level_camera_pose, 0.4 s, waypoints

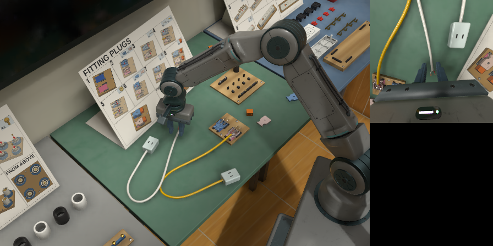R -56 1139 941, 0 100 0, -95 0 32, 24. Base. Camera 1932, -2 76 65, 100 2 0
R486785485500600500405500532024 B500500500

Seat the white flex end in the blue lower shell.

R486789485500600500405500533024
